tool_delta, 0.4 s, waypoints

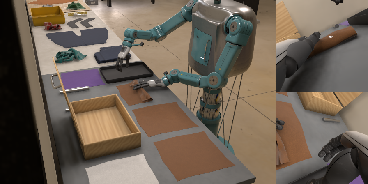R -92 787 1740, 0 100 0, -57 0 -82, 53, tips 15 13 124, 21 81 125, 4 81 125. L 45 921 1647, -53 84 8, 78 45 44, 30, tips 56 -104 74, 27 -143 97, 5 -154 101. Base. Camera 1736, 0 48 87, 100 0 0

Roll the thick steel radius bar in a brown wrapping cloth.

R500500500500500500501t500500500i500500500m500500500 L499490509500500500499i500500500m499502502
